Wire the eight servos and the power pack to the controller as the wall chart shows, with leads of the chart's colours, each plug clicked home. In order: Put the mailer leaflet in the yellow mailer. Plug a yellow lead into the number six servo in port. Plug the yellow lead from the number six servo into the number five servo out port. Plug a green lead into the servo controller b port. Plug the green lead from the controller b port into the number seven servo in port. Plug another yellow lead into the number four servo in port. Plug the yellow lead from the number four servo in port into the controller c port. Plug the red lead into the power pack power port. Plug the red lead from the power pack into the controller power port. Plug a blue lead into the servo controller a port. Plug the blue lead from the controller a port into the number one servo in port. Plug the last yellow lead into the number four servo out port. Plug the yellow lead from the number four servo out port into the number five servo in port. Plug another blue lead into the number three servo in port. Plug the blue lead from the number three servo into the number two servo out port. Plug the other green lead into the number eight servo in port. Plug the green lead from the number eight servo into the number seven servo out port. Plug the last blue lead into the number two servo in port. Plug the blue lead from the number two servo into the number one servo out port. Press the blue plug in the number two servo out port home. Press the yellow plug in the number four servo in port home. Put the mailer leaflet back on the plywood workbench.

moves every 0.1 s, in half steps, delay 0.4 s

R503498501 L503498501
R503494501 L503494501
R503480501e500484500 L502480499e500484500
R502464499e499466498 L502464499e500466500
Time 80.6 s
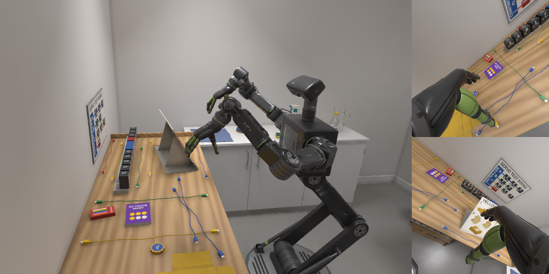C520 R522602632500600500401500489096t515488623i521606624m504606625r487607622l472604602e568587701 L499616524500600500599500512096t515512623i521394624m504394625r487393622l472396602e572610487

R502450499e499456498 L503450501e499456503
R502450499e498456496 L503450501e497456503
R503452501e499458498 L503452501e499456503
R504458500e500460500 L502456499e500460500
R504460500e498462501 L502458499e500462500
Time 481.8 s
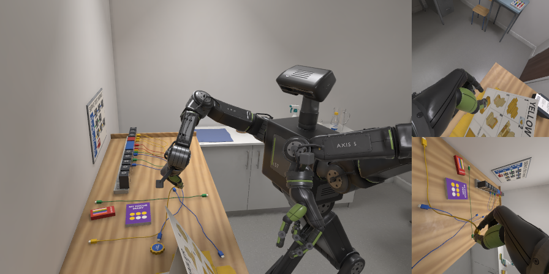C520 R472636495532586538420503560002t516535625i516559626m507545563r490543556l478542551e497566532 L546611381440571464422456544007t514469625i516437626m507457574r490460566l478460559e622548389

R440428490503470516500t502519493i502480492
R440428486504470518500t503522492i504478491
R440428484502472519500t503524490i504475489e515476495
R437426483502472519500t503526489i505473488e509486500
R437426483500472520500e501496506
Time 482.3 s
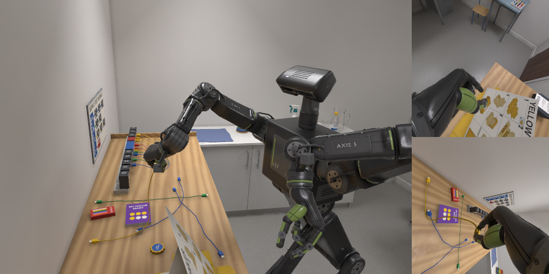C520 R457619492510587549408490537002t516535624i516558626m507545563r490543556l478542551e500560531 L546610381440571464422456544007t514469625i516437626m507457574r490460566l478460559e622548389

R438428485498472521500e492506510
R436426486498474521500e493506510
R436428486498474521500
R438428485497474521500
R440426486495474522500
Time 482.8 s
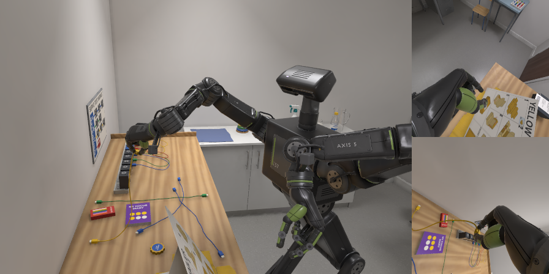C520 R439599487483585550404474511001t516536624i517558626m507545563r490543556l478542551e503555531 L546610381440571464422456544007t514469625i516437626m507457574r490460566l478460559e622548389

R443426487495476522500
R451426490493476523500
R465426490493476523500
R480428494492476521500e506484522
R495434494494480516500e511480519
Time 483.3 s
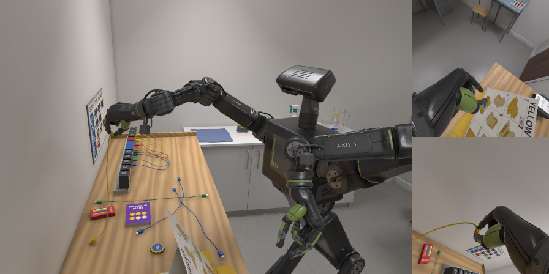C520 R419577482454579541412454488001t516536624i517558626m507545563r490543556l478542551e502555533 L546610381440571464422456544007t514469625i516437626m507457574r490460566l478460559e622548389

R511444495497486508500
R524454495501490497500t503519493i503479492
R539468498505496487500t502512496i501486495
R553474500509500481500
R570478503512500479500i498485494
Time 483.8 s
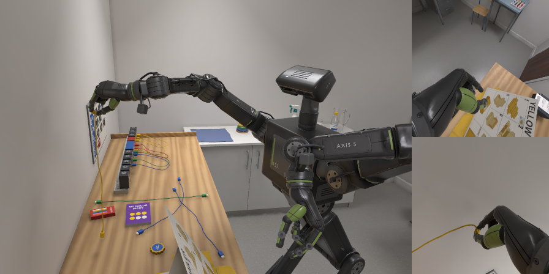C520 R412558478434570527425439474001t516536624i517558626m507545563r490543556l478542551e504551537 L546610381440571464422456544007t514469625i516437626m507457574r490460566l478460559e622547389

R585480507510500480500t503514496
R594482514510498480500t502517494i503483493e528466518
R598484516509498481500t502520493i503481493e532466522
R601484519509496481500t502523491i504479491e530468526
R600486520509496481500t502525490i504476490e526472528
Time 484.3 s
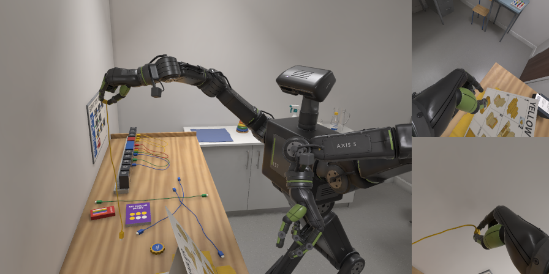C520 R424551477442576529419450469002t516535624i516558626m507545563r490543556l478542551e508547537 L546610381440571464422456544007t514469625i516437626m507457574r490460566l478460559e622548389

R598486525509494482500t503526489i505473488e527474529
R598488525508494483500e527478529
R592490528508492483500e525482530
R587488526508492485500e529478529
R575490525507492486500e529480524
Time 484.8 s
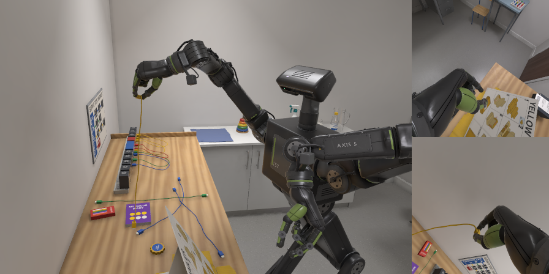C520 R453548482455582535413469461001t517535624i518558626m507545563r490543556l478542551e517537547 L546610381440571464422456544007t514469625i516437626m507457574r490460566l478460559e622547389

R567492522506492489500
R556494520507494490500
R549494519503496492500
R538496515502498495500t502523491i504476490
R531496514t501515495i502483494
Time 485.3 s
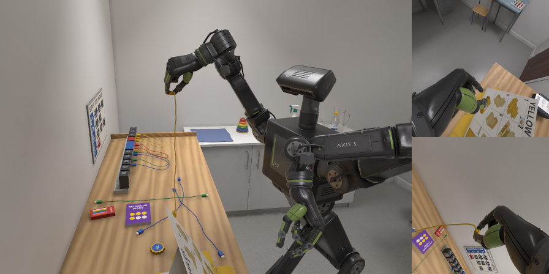C520 R474545487462584538413482453001t517536624i516558626m507545563r490543556l478542551e523533553 L546610381440571464422456544007t514469625i516437626m507457574r490460566l478460559e622547389

R522498510t501512496i502486495
R514498507
hold
hold
hold
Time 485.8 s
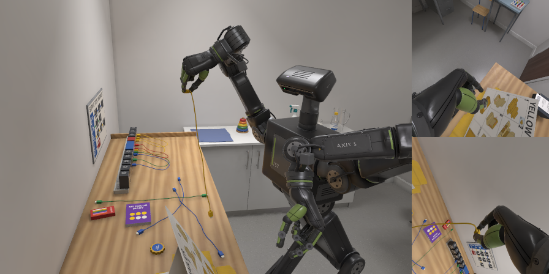C520 R487545491465585539414488450002t517535624i516559626m507545563r490543556l478542551e526531558 L546610381440571464422456544007t514469625i516437626m507457574r490460566l478460559e622547389

hold
hold
hold
hold
hold
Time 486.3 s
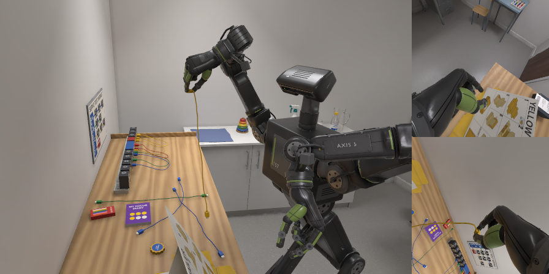C520 R488545491465585540414488450002t517535624i516558626m507545563r490543556l478542551e527531558 L546610381440571464422456544007t514469625i516437626m507457574r490460566l478460559e622547389

hold
hold
hold
hold
hold
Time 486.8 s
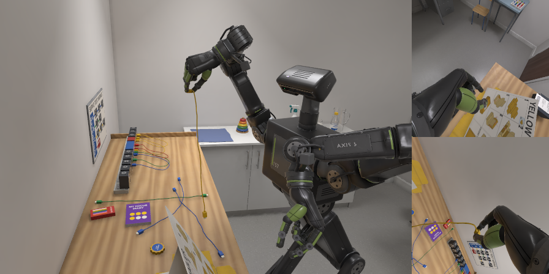C520 R488545491465585540414488450002t517535624i516558626m507545563r490543556l478542551e527531558 L546610381440571464422456544007t514469625i516437626m507457574r490460566l478460559e622547389

hold
hold
hold
Rt500513496
hold
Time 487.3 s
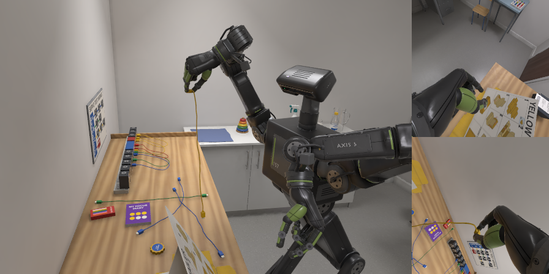C520 R488545491465585540414488450002t517535624i516558626m507545563r490543556l478542551e527531558 L546610381440571464422456544007t514469625i516437626m507457574r490460566l478460559e622547389

hold
hold
hold
hold
hold
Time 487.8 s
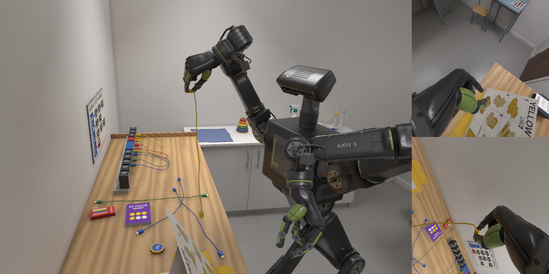C520 R488545491465585540414488450002t516535624i516558626m507545563r490543556l478542551e527531558 L546610381440571464422456544007t514469625i516437626m507457574r490460566l478460559e622547389

hold
hold
hold
hold
hold
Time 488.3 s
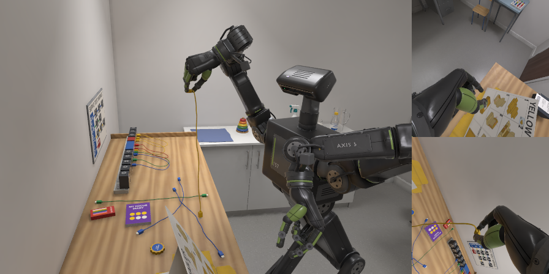C520 R488545491465585540414488450002t516535624i516558626m507545563r490543556l478542551e527531558 L546610381440571464422456544007t514469625i516437626m507457574r490460566l478460559e622547389

hold
hold
hold
hold
hold
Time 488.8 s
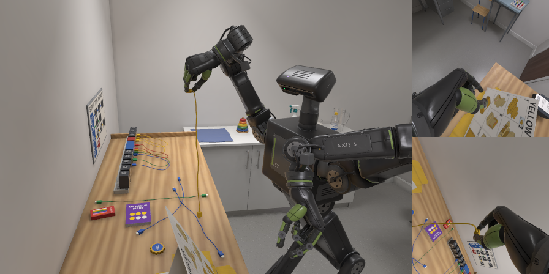C520 R488545491465585540414488450002t516535624i516558626m507545563r490543556l478542551e527531558 L546610381440571464422456544007t514469625i516437626m507457574r490460566l478460559e622547389

hold
hold
hold
hold
hold
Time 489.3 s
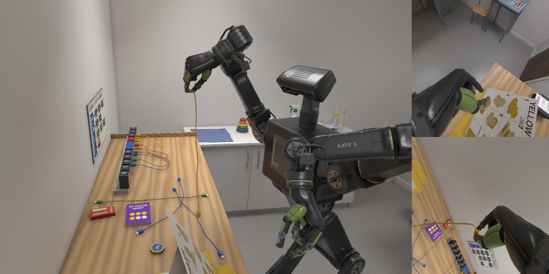C520 R488545491465585540414488450002t516535624i516558626m507545563r490543556l478542551e527531558 L546610381440571464422456544007t514469625i516437626m507457574r490460566l478460559e622547389

hold
hold
hold
hold
hold
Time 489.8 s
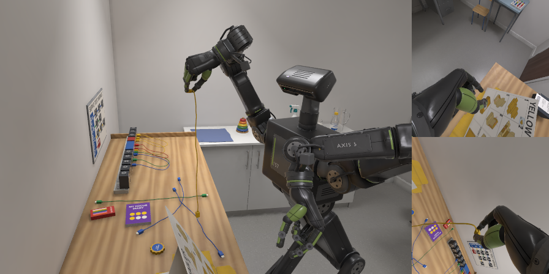C520 R488545491465585540414488450002t516535624i516558626m507545563r490543556l478542551e527531558 L546610381440571464422456544007t514469625i516437626m507457574r490460566l478460559e622547389

hold
R503498505500496500500
R503498505500490500500
R503500505500484500500
R502500504501480497500
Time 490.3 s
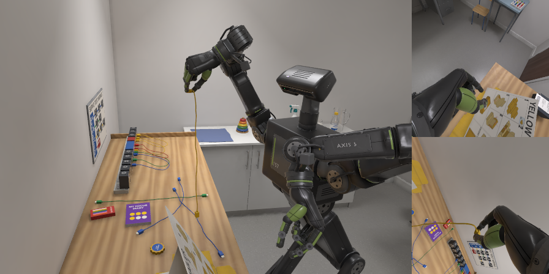C520 R488545491465585540414488450002t516535624i516558626m507545563r490543556l478542551e527531558 L546610381440571464422456544007t514469625i516437626m507457574r490460566l478460559e622547389

R502498504501478497500
R503498503501480497500e496506520
R503498503501484497500
R504498505502488499500
R503500503500492500500
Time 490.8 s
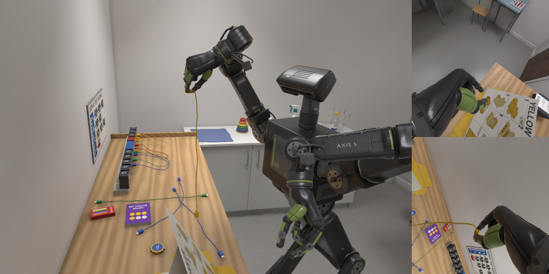C520 R488545491462585536420489441002t516535624i516558626m507545563r490543556l478542551e525532561 L546610381440571464422456544007t514469625i516437626m507457574r490460566l478460559e622547389

hold
R501498502
hold
R503498503
hold
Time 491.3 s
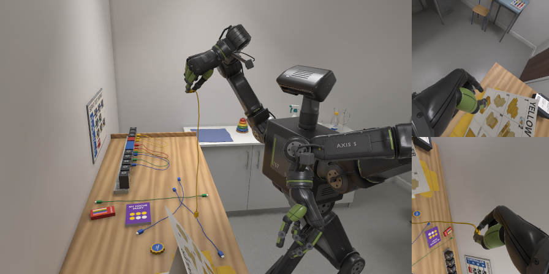C520 R488545491458585532429491430002t516535624i516558626m507545563r490543556l478542551e524534564 L546610381440571464422456544007t514469625i516437626m507457574r490460566l478460559e622547389

hold
hold
hold
hold
hold
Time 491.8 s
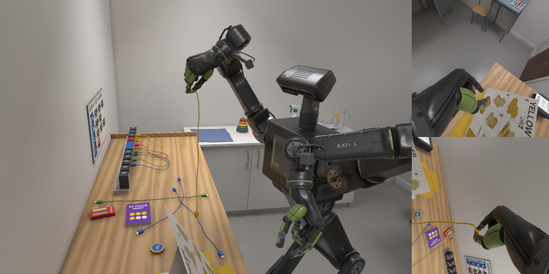C520 R488545491458585532429491430002t516535624i516558626m507545563r490543556l478542551e524534564 L546610381440571464422456544007t514469625i516437626m507457574r490460566l478460559e622547389

B499496500
B497490500
Rt499514496i502487496 B496483501
B494477501
B492470501
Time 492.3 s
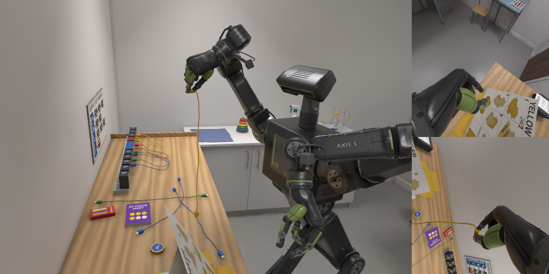C520 R488545491458585532429491430002t516535624i516558626m507545563r490543556l478542551e524534564 L546610381440571464422456544007t514469625i516437626m507457574r490460566l478460559e622547389

B491464501
Rt502512496i502485495 B490459502
B488454502
B487450502
B486445502
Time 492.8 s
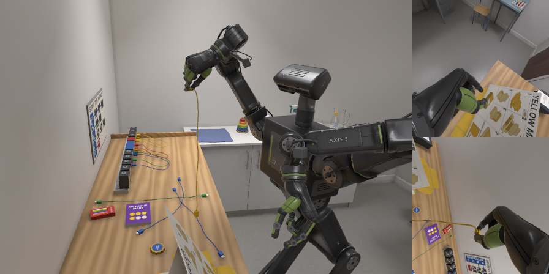C520 R487545503458585532429491430002t514536624i515559627m507545563r490543556l478542551e522534579 L544610393440571464422456544007t514469625i516437626m507457574r490460566l478460559e620547403

B485441502
B484438502
B483436502
B483433502
Rt503513496 B483431502
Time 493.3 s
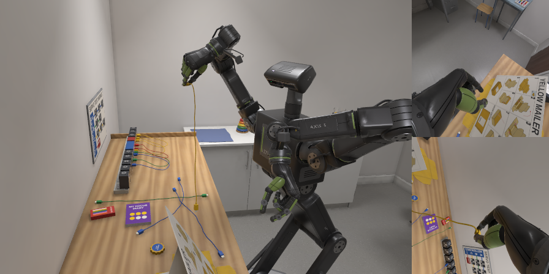C520 R483545526458585531429491430002t514535624i515559626m507545563r490543556l478542551e518534600 L542611416440571463421456543007t514469625i516437626m507457574r490460566l478460559e617547425

B482430503
B482430503
B482431503
B482432502
B483433502
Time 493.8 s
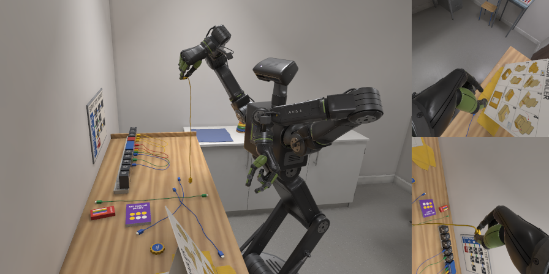C520 R477545565457585531430491429002t515535625i516559626m507545563r490543556l478542551e511534643 L537610456440571463421456543007t514469625i516437626m507457574r490460566l478460559e612547469

B484435502
B484437502
B485441502
B486445502
B487449502
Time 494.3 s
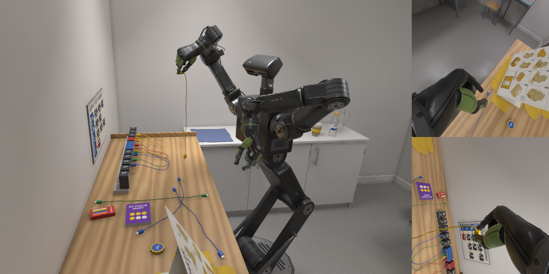C520 R472545601457585530431491428002t515535625i516559626m507545563r490543556l478542551e505534679 L532610493441571462421456542007t514469625i516437626m507457574r490460566l478460559e607547506

B488453502
B489459502
B491464501
B492470501
B494476501
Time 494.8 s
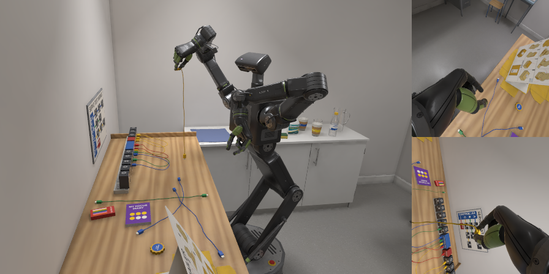C520 R467545629457585530431491428002t515535625i516559626m507545563r490543556l478542551e500534703 L528610521441571461420456541007t514469625i516437626m507457574r490460566l478460559e604547531

B495483501
B497489500
hold
hold
hold
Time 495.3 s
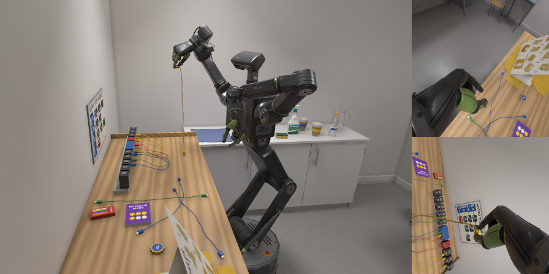C520 R463545649457585530432491428002t515535625i516559626m507545563r490543556l478542551e496534723 L525610541441571461420456541008t514469625i516437626m507457574r490460566l478460559e601547551

hold
hold
hold
hold
R505498502
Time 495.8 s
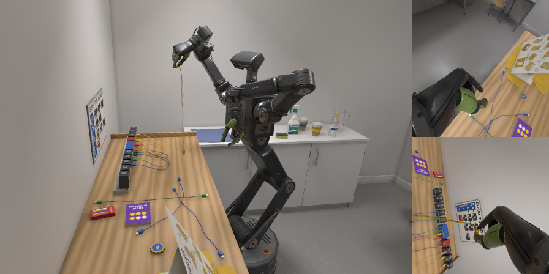C520 R463545649457585530432491428002t515535625i516559626m507545563r490543556l478542551e496534724 L525610542441571461420456541007t514469625i516437626m507457574r490460566l478460559e601547552

R509498496
R515498489
R520498486
R526500486500498500500
R529502487500496500500
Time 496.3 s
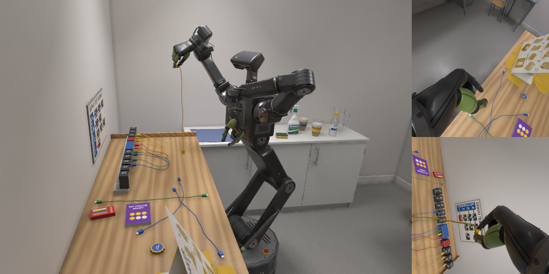C520 R464545649457585530432491428002t515535625i516559626m507545563r490543556l478542551e496534724 L525610542441571461420456541007t514469625i516437626m507457574r490460566l478460559e601547552

R533506491500494500500
R536514497500494500500
R538530500501494497500
R533546505505496496500
R525562511507500492500e496504506
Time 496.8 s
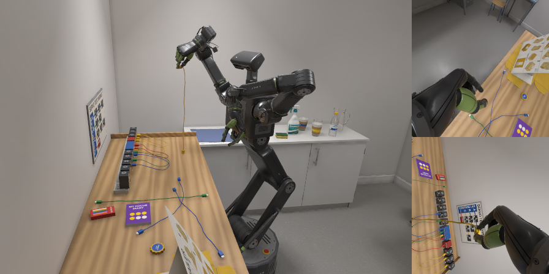C520 R469545645456585530433491427002t515535625i516559626m507545563r490543556l478542551e498532721 L525610542441571461420456541007t514469625i516437626m507457574r490460566l478460559e601547552

R517572517509502491500t502515495i503485495
R504570527507504492500t502513495i502486495
R493564538507504492500
R481554549t502515495i502483494
R469548556503500497500t502513496i502486496
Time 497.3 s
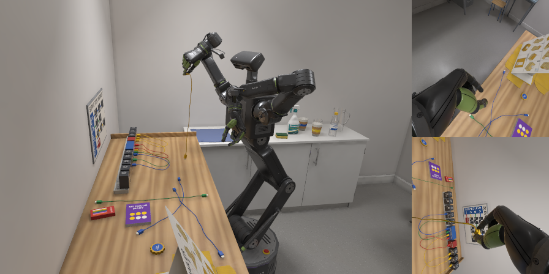C520 R478558645459585532435497424002t515535625i516559626m507545563r490543556l478542551e497533723 L525610542441571461420456541007t514469625i516437626m507457574r490460566l478460559e601547552

R457544560e480536558
R451542560502498499500
R442544560503498501500i502486495
R436546561503500501500
R433548564
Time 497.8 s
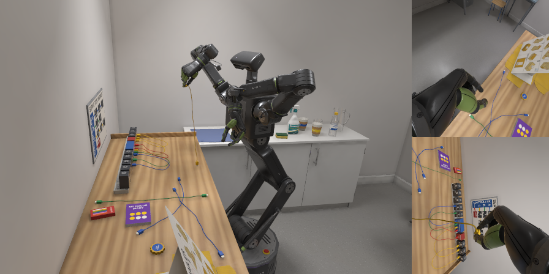C520 R473573656463585536434503425002t516535624i516559627m507545563r490543556l478542551e490541734 L525610542441571461420456541007t514469625i516437626m507457574r490460566l478460559e601547552

R435548563e493558561
R437550564501500502500e499558560
R439550564502500504500e501562555
R441554563502500504500e504564551
R443554562502500504500
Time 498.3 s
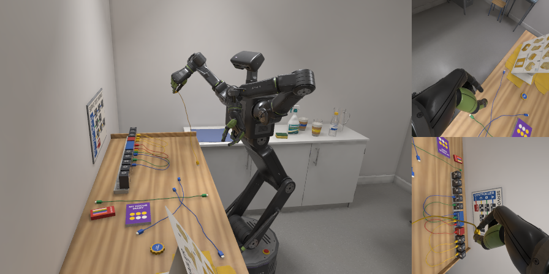C520 R458585671462585538434504425002t516535624i516558626m507545563r490543556l478542551e486553747 L525610542441571461420456541007t514469625i516437626m507457574r490460566l478460559e601547552

R445556558502502504500
R446560556502502504500t501516495i503484494
R448566550503500505500t501513496i502487495
R449574546503500505500t501515495i502485495
R452580540503502505500
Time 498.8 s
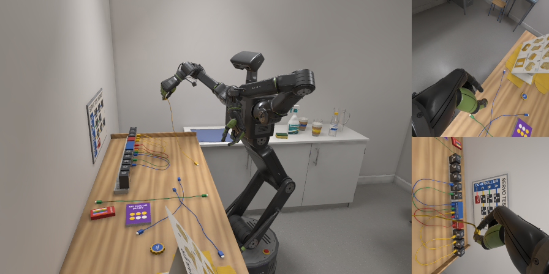C520 R439600689461583539433504426002t516535624i516558626m507545563r490543556l478542551e487573764 L525610542441571461420456541007t514469625i516437626m507457574r490460566l478460559e601548552

R454584534503502505500t501517494i503483494e507534515
R457586531503500505500t502520493i504480492e504528509
R461580531503498505500t502522492i504477491e507524510
R478550519t503524490i504475489e502518504
R494516507t503526489i502473487e500508500
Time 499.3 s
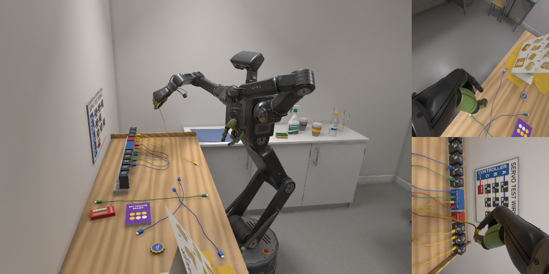C520 R424620702458581542432503427002t516535624i516559626m507545563r490543556l478542551e489586771 L525610542441571461420456541007t514469625i516437626m507457574r490460566l478460559e601548552

Rt505526489
Rt505519493i503480492
Rt504512496i501487495
Rt504513496
R504496498i498486495
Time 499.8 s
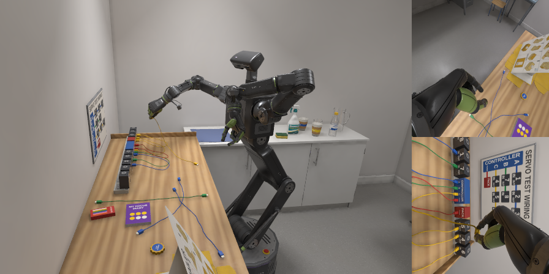C520 R417634707456579543432502426001t514536624i517558626m507545563r490543556l478542551e490589772 L525610542441571461420456541007t514469625i516437626m507457574r490460566l478460559e601547552

Rt504513496i501486495
hold
R502496499
hold
Rt500513496
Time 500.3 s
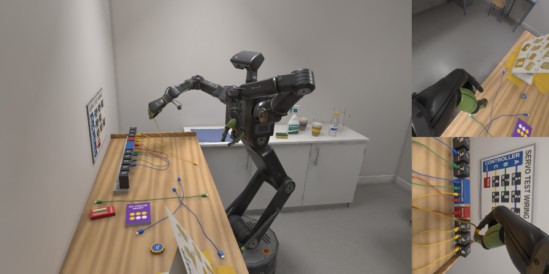C520 R417634707456579543432502426002t516535624i516559626m507545563r490543556l478542551e490589772 L525610542441571461420456541007t514469625i516437626m507457574r490460566l478460559e601547552

R497508503
R482542519503500503500
R469574534504500505500
R467588542503498505500t500515495i502485495
R468586546503496507500t501518494i503482494e506534508
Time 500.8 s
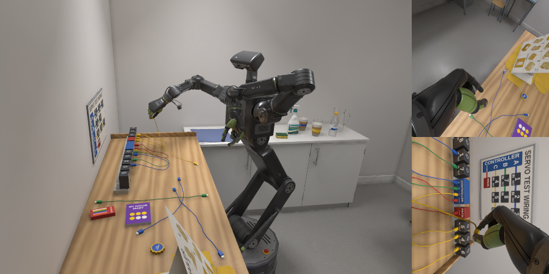C520 R417634707456579543432502426002t518535625i516558626m507545563r490543556l478542551e490589772 L525610542441571461420456541007t514469625i516437626m507457574r490460566l478460559e601547552

R472582544503494507500t501520492i504480492e503534507
R476574540503490507500t501523491i504477490
R478560528502484508500t501525490i504474489
R482550517502476508500t503526489i502472487
R484538508499470507500t506525489
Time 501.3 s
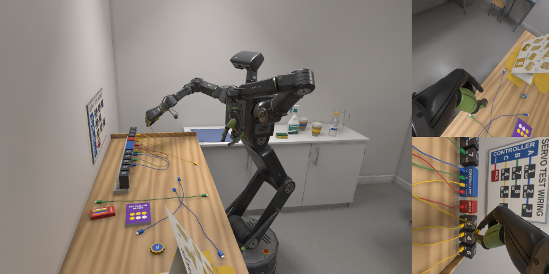C520 R408654717452575545433502425002t517535624i516559626m507545563r490543556l478542551e491596773 L525610542441571461420456541007t514469625i516437626m507457574r490460566l478460559e601548552

R486530504499466507500
R486522504499464507500i505473488
R489516510501464506500
R492510515501464506500
R494504520500464504500t503521492i504477491
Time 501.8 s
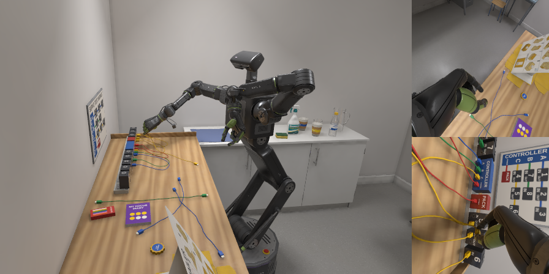C520 R402669721439571535450499414001t514536624i516558626m507545563r490543556l478542551e491600774 L525610542441571461420456541007t514469625i516437626m507457574r490460566l478460559e601547552

R494498525500464504500t502513496i502485495e498484496
R494490529502464504500t502512496i502486495e499488498
R502490537504464500500
R501486541506464499500
R503486545508466498500t501513496e496500500
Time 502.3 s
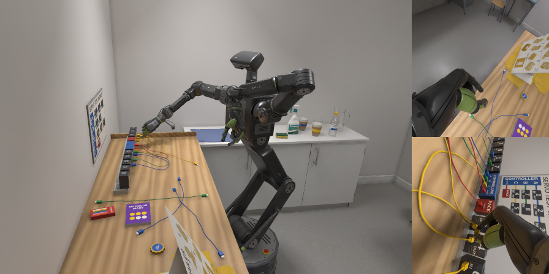C520 R399673724428568515478499403001t517536624i516559626m507545563r490543556l478542551e492599774 L525610542441571461420456541007t514469625i516437626m507457574r490460566l478460559e601547552

R502492543510470498500t501516495i503483494e494502496
R499504536509476496500t500513496i502486495e483506488
R492514521507482497500e475510479 Le500504500
R491518509505490497500e476512480
R494514501504496498500e483510486 Le499502498
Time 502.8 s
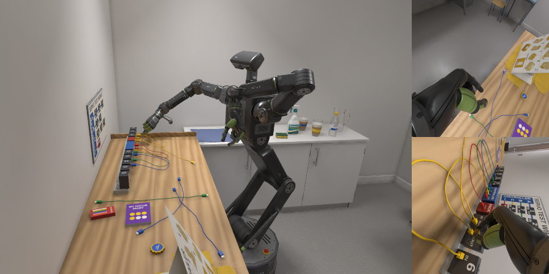C520 R398670733426566494511503401002t517535624i516559626m507545563r490543556l478542551e492597774 L525610542441571461420456541007t514469625i516437626m507457574r490460566l478460559e601547552

R499508498
hold
hold
R502496499
hold
